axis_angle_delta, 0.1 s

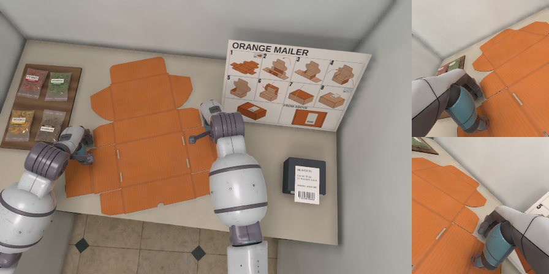R 1003 -149 903, -10 -2 -100, 94 32 -10, 54, tips 21 20 153, 30 94 154, 6 96 154. L 863 260 905, -11 -5 -99, -94 -33 12, 55, tips 21 -20 153, 30 -96 155, 6 -96 154. Base. Camera 645 -179 1895, 31 4 -95, 12 -99 0

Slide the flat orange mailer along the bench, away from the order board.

right position: -0.2 0.0 -1.0; rotation: -0.52 0.85 0.02 1.5; gripper: 5.7; thumb: 0.0 0.0 0.0; index: 0.0 0.6 0.1; middle: 0.0 0.0 0.0
left position: 0.2 0.0 -0.1; rotation: 0.29 0.95 0.14 0.1; gripper: 5.6; thumb: 0.0 0.0 0.0; index: 0.0 -0.1 0.0; middle: 0.0 0.0 0.0
base: 0.0 0.0 0.0
